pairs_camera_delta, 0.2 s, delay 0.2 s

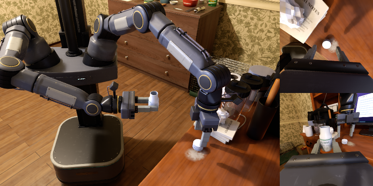R 54 43 790, 100 0 0, 0 58 -82, 35. L 204 141 718, 0 82 58, 0 58 -82, 67. Camera 591, 0 -82 -58

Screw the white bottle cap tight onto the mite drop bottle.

R: grip=-35 | L: position x=-1 y=+31 z=+22 rotation rx=-0.1 ry=+0.2 rz=-0.2 grip=-18
